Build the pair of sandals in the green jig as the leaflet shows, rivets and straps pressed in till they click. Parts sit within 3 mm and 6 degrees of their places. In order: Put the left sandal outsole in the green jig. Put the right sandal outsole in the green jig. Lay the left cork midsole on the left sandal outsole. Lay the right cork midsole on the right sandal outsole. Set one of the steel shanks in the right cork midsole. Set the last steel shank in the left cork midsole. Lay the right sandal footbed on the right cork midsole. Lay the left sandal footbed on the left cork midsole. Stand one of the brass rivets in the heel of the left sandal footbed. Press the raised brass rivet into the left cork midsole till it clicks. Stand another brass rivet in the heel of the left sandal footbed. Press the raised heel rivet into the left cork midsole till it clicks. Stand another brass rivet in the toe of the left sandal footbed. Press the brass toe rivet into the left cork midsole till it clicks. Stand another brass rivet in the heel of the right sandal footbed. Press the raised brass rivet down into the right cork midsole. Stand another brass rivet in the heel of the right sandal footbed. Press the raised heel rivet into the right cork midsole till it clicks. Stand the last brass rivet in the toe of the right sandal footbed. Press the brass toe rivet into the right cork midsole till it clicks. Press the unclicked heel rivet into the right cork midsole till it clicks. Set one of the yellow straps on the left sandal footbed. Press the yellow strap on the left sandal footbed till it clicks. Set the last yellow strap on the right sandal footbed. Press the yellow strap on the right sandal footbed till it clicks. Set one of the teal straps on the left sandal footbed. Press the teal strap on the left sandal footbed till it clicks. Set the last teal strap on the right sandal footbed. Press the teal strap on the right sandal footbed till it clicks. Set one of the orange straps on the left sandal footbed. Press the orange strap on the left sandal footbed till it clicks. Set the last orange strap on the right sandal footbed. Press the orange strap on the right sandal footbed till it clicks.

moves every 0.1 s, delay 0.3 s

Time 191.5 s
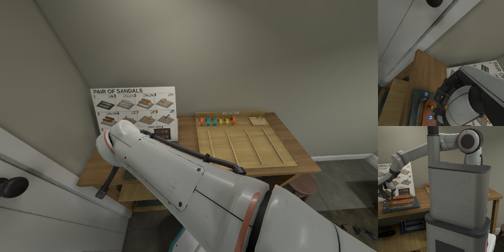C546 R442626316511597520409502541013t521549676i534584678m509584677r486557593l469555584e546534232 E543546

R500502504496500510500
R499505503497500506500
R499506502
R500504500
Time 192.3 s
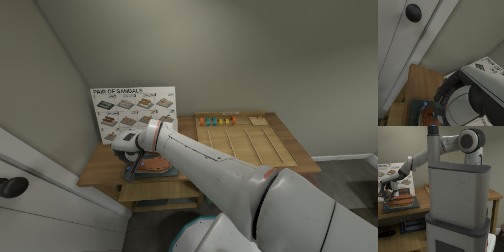C546 R440628318484598507411482542013t521549676i534584678m509584677r486557593l469555584e547534233 E543546

R499504499t501500501
R501505499
R502506498t501500501
R502505498
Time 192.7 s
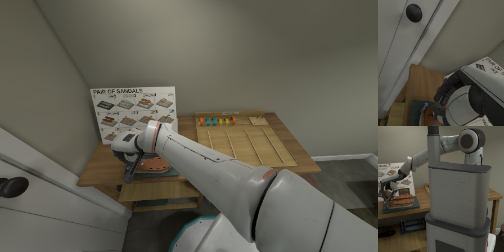C546 R439628318484598507411482542013t521549676i534584678m509584677r486557593l469555584e547534233 E543546

R502505499
R502505499t500499500
R501505499
hold
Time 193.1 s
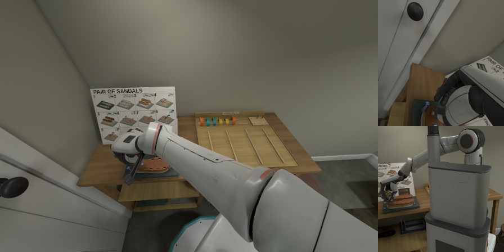C546 R439630318484598507411482542012t522550677i534584678m509584677r486557593l469555584e546534233 E543546

Rt500497501
hold
hold
R501506498t499497501
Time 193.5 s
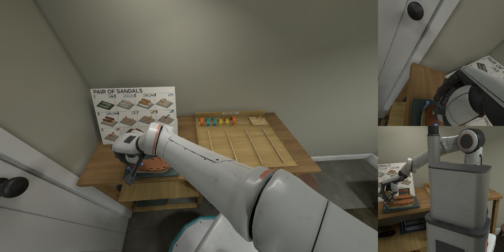C546 R440630318484598507411482542012t522551676i534584678m509584677r486557593l469555584e546534233 E543546

R501509498t499496501
R500512498
R499515499t499495501
R498517500
R497517500
